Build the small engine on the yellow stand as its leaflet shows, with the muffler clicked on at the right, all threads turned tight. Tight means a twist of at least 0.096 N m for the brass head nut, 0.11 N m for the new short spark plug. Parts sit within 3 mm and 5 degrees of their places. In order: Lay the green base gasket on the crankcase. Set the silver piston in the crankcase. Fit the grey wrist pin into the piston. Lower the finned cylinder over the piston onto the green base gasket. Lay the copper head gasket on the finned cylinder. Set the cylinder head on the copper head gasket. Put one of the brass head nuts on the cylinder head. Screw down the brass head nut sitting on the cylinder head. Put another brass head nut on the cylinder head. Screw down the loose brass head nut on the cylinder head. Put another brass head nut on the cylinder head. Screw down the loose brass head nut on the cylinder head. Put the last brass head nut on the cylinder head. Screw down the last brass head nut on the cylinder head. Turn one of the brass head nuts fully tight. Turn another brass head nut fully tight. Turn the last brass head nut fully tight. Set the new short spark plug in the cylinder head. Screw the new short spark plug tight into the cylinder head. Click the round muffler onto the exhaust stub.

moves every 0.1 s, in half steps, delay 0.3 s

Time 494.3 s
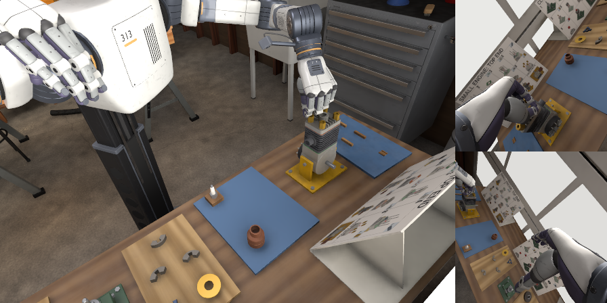C541 R439543342500600500591500458096t515488623i521606624m504606625r487607622l472604602e346533334 L540612406499600500480500598000t515465624i518452621m507456573r490460565l478461559e530583509

Li496483503
L504498500i499497500
Li500503499
hold
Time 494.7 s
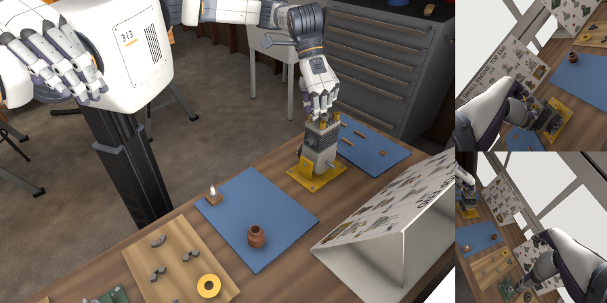C541 R441543341500600500591500458096t515488623i521606624m504606625r487607622l472604602e346533334 L543612406500600500478500598011t515470624i514431626m507456574r490460566l479461559e530582509

hold
L502502500
Li500501500
L504502502
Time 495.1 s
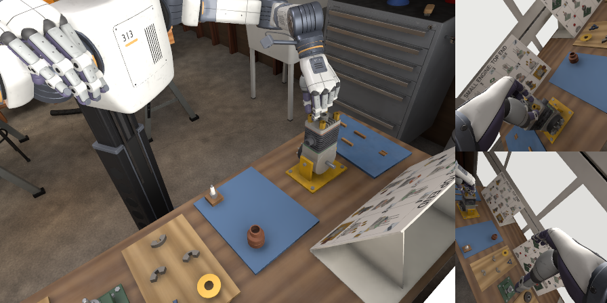C541 R440543341500600500591500458096t515488623i521606624m504606625r487607622l472604602e346533334 L542612406500600500478500598009t515470624i515435625m507456574r490460566l479461559e530582509

hold
L500500500
hold
hold
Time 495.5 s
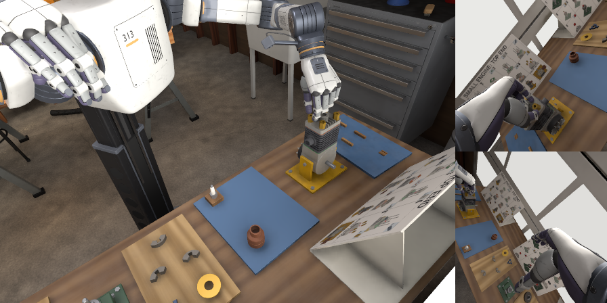C541 R440543342500600500591500458096t515488623i521606624m504606625r487607622l472604602e346533334 L543612406500600500478500598009t515470624i515436625m507456574r490460566l479461559e530582509

L500500500500478500500
L500498500500458500500
L498502500500460500500
L498508500500476500500
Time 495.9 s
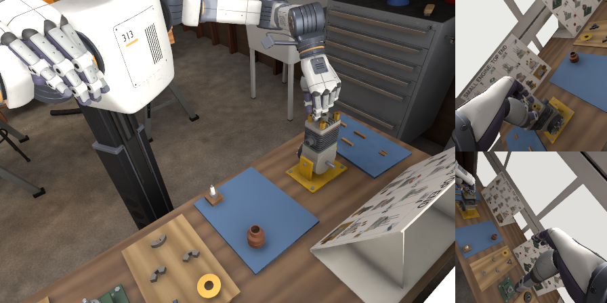C541 R440543341500600500591500458096t515488623i521606624m504606625r487607622l472604602e346533334 L543612406500600500469500595009t515470624i515436625m507456574r490460566l479461559e530582509

L500510500500488500500
hold
hold
hold
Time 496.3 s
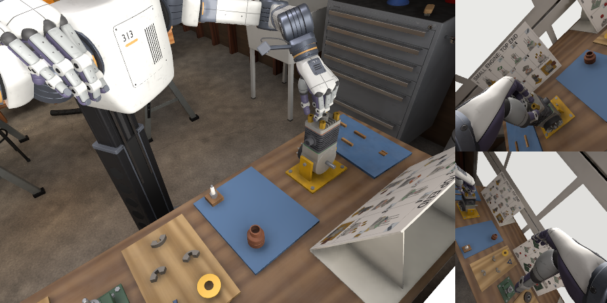C541 R440543341500600500591500458096t515488623i521606624m504606625r487607622l472604602e346533334 L543613406500600500454500589009t515470624i515436625m507456574r490460566l479461559e530583509

hold
hold
hold
L498498500
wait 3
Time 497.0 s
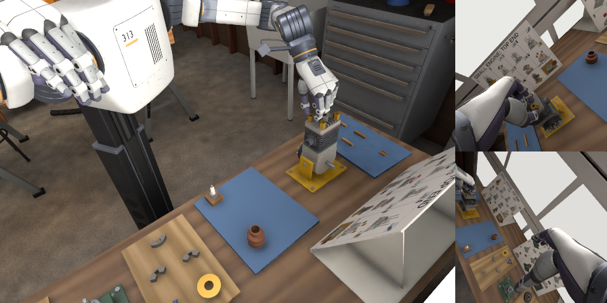C541 R440543341500600500591500458096t515488623i521606624m504606625r487607622l472604602e346533334 L543613406500600500454500589009t515470624i515436625m507456574r490460566l479461559e530583509

Lt500496500i500504500
hold
Lt500496500i500505500
Lt500496500i500505500
Lt500501500i500503500
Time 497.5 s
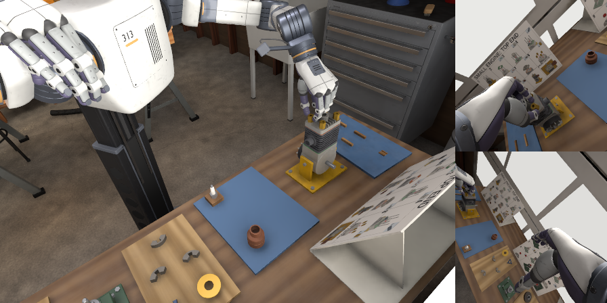C541 R440543341500600500591500458096t515488623i521606624m504606625r487607622l472604602e346533334 L542613406500600500454500589005t515468624i515439625m507456574r490460566l479461559e530583509

Lt502486495i503514494m500500498r500499499l500500499
Lt504471487i506528486m500500497r500500497l500500497
L500502500t505461479i508536478m500500497l501500497
Lm500500497r500500497
Li508536479m500500497r500500497l501499498
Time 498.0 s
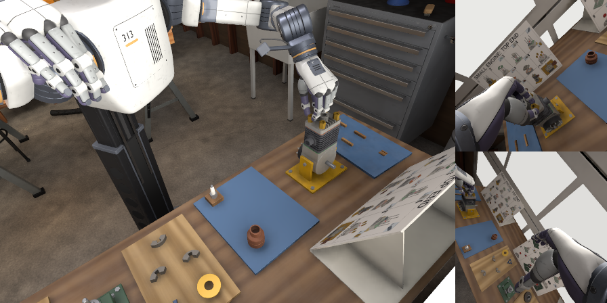C541 R440543341500600500591500458096t515488623i521606624m504606625r487607622l472604602e346533334 L542613406500600500454500589001t515465624i516442625m507456573r490460564l478461558e530583509

Li508536478m500500497l501500498
Lm500500497r500500497l500500498
L500500498500504500500
L500500498500512500500m500500497r500499497l500500498
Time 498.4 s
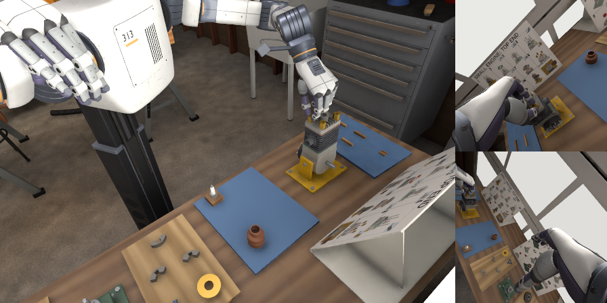C541 R440543342500600500591500458096t515488623i521606624m504606625r487607622l472604602e346533334 L542613406500600500454500589000t515464624i516442625m507456569r490460561l479460555e530583509

L500500498500518500500
L500500498500520500500m500500497l500499498
L500500498500520500500
L498500498500520500500m500499498r499499499
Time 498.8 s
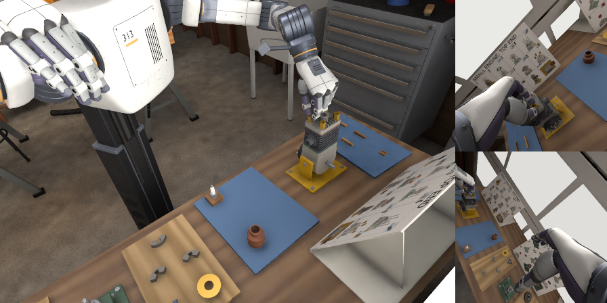C541 R440543342500600500591500458096t515488623i521606624m504606625r487607622l472604602e346533334 L542613406500600500462500592000t516464624i516442625m507456565r490460558l479460553e530583509

L498500498500520500500
L498500498500520500500r500499499l500499499
L498500498500520502500
L496500498500520502500
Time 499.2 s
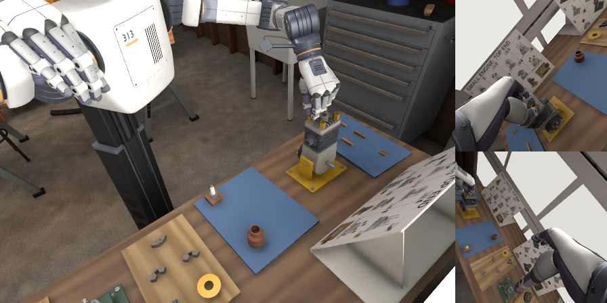C541 R440543342500600500591500458096t515488623i521606624m504606625r487607622l472604602e346533334 L543613406501600500475500597001t518464624i516442625m507455563r490459557l478459552e530583509

L496500498500520500500t500463480r499498499
L494500498500520500500
L494500498500520500500
L494500498500520500500e502494496
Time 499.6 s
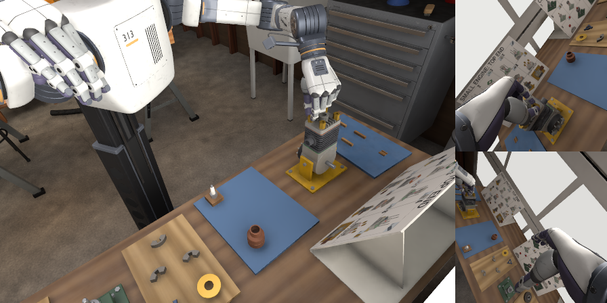C541 R440543342500600500591500458096t515488623i521606624m504606625r487607622l472604602e346533334 L543613406500600500486500599001t520464624i516442625m507455563r490458556l478458551e530583509

L494500498500520500500
L494500498500520502500t497463480
L494500498500522502500
L492500498500522500500
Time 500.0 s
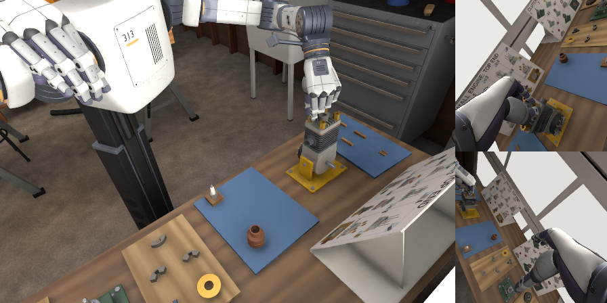C541 R440543342500600500591500458096t515488623i521606624m504606625r487607622l472604602e346533334 L543613406501600500499500600001t521464624i516442625m507455563r489457555l478458551e530582509

L492500500500516500500t495464480i508537477
hold
L494500500502498502500
L494500498502482500500t494464480
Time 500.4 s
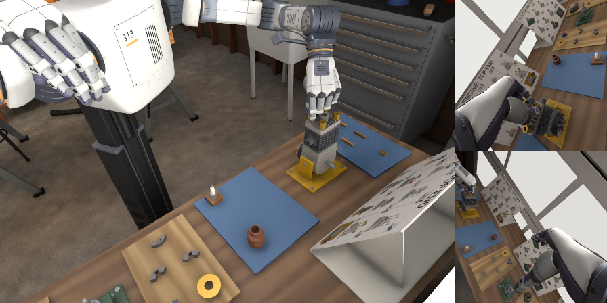C541 R440543341500600500591500458096t515488623i521606624m504606625r487607622l472604602e346533334 L543613406500600499512501599000t522464623i516442625m507455563r489457555l478458551e530582507

L494500498502472500500
L494500500500466500500
L496500498500474500500
L498500498500486500500t496464480
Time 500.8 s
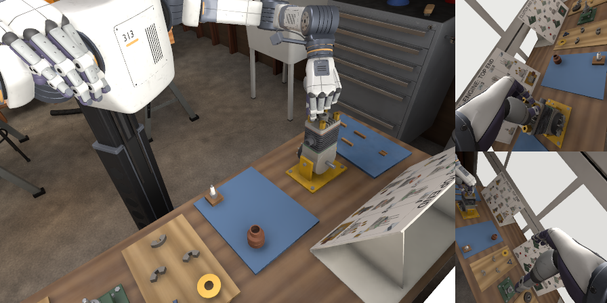C541 R440543342500600500591500458096t515488623i521606624m504606625r487607622l472604602e346533334 L543613406500600500502500600001t520464623i516442625m507455563r489457555l478458551e530582508

hold
hold
L498500498500494500500t498472487i506530484
L498500498500490500500t498490497i502511496
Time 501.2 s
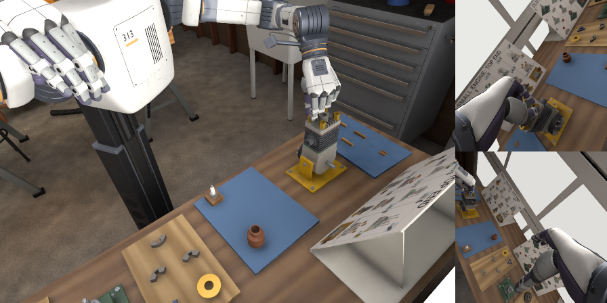C541 R440543342500600500591500458096t515488623i521606624m504606625r487607622l472604602e346533334 L543613406500600500489500599001t518464623i516442625m507455563r489457555l478458551e530582509

L498498498500490500500t500501500i500499500
L498496500500494500500t500502500i499497500
L500494500t500503500i499496500
L500492500i500497500
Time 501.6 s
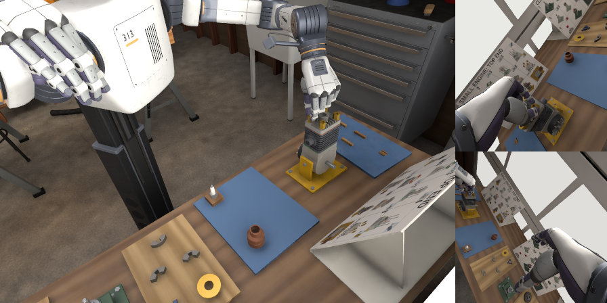C541 R440543342500600500591500458096t515488623i521606624m504606625r487607622l472604602e346533334 L542613406500600500483500599004t517467624i516441625m507455563r489457555l478458551e530582509

Li500499500
Lt499502500m500500503r500501502l500501501
Li500499500m500501506r500502506l501502505
Lt498501500m500501504r500502504l501501504
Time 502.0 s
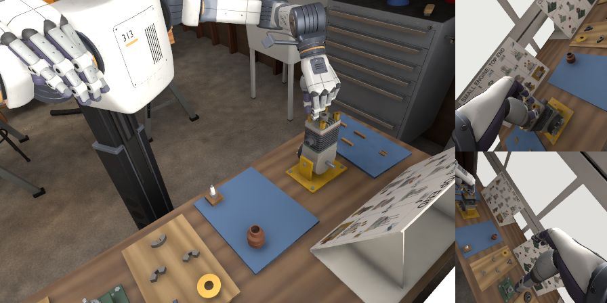C541 R440543341500600500591500458096t515488623i521606624m504606625r487607622l472604602e346533334 L542612406500600500483500599008t517469624i516438625m507455563r489457556l478458551e530582509

L500500500502496500500m499501506r501503504l501502504
L500498500500480500500m499501505r500501505l501501504
L500498500500464500500m500500505l500501504
L500504502500466500500r500499503
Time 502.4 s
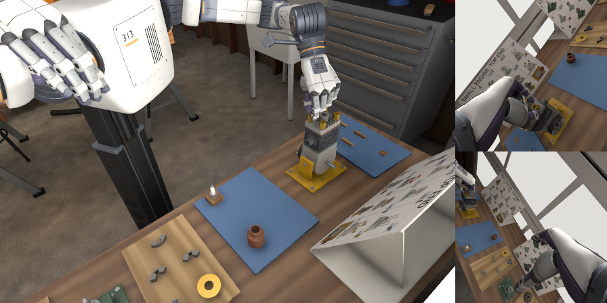C541 R440543341500600500591500458096t515488623i521606624m504606625r487607622l472604602e346533334 L542612406500600500482500598009t516470624i516436625m507456569r490460561l478460555e530582509

L500510500500480500500m500500502r500500502e500500500
L500510500500492500500e500498502
hold
hold
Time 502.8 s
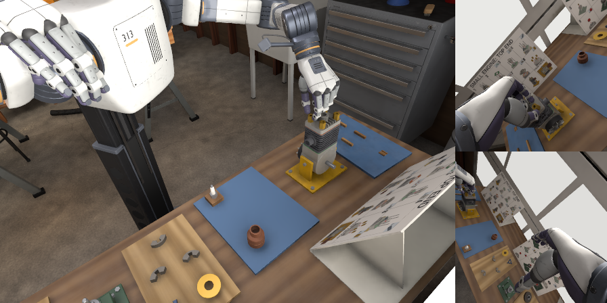C541 R440543341500600500591500458096t515488623i521606624m504606625r487607622l472604602e346533334 L542612406500600500463500593009t515470624i516436625m507456574r490460565l478461559e530582509

hold
Lt500496500i500504500
hold
Lt500496500i500504500
Lt499496500i500504500
Lt500501500i501504500
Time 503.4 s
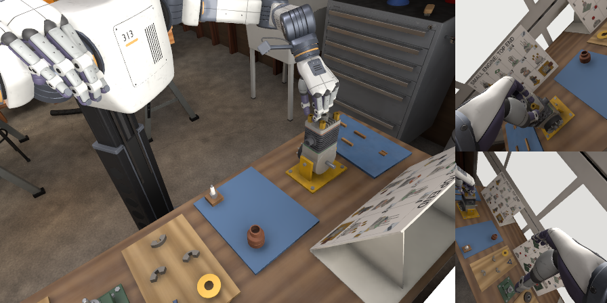C541 R440543341500600500591500458096t515488623i521606624m504606625r487607622l472604602e346533334 L542613406500600500462500592006t515468624i516438625m506457574r490460566l478461559e530581510

Lt501487495i502513495m500500499r500500499l501499499
L500500500500506502500t503472488i505527487m500500497r500500497l501499498
L500500500500514502500t505461479i508536477l501499497
L500500500500518500500t505462480i508535479m500500497r500500497
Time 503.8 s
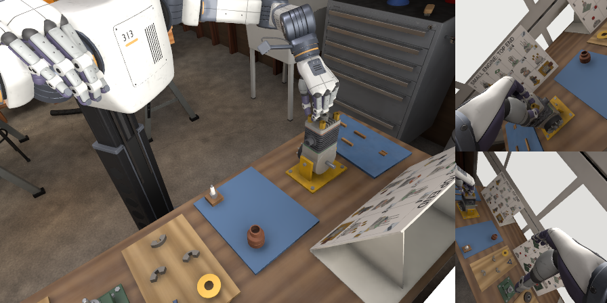C541 R440543341500600500591500458096t515488623i521606624m504606625r487607622l472604602e346533334 L542613406500600500462500592003t515467624i516441626m506457574r490460566l478461559e530581510

L500498500500520500500i508535479m500500497r500500497l501500498
L498498500500520500500m500500497r500500497l500500498
L498500500500520500500m500500497r500500497l500500498
L498500500500520500500
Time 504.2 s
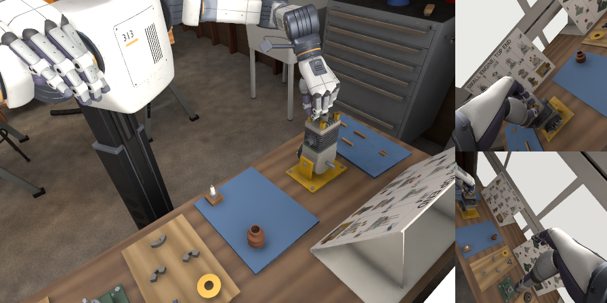C541 R440543342500600500591500458096t515488623i521606624m504606625r487607622l472604602e346533334 L543613406500600500472500596000t517465624i516443625m506456570r490460562l479460556e530581510

L498498500500520500500m500500497r500499497l500499498
L496498500500518500500
L496500500500518500500t501463480i508536478m500500497l500499498
L496500500500520500500m500500497r500499498
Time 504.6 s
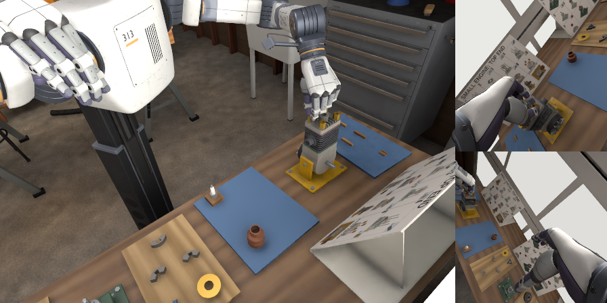C541 R440543342500600500591500458096t515488623i521606624m504606625r487607622l472604602e346533334 L543613406500600500486500599000t519465624i516443625m506456567r490460559l479460553e530581509

L496498500500520500500
L494500500500520500500
L494500500500520500500t498463481m500499499r500498499l500499499
L494498500500520500500
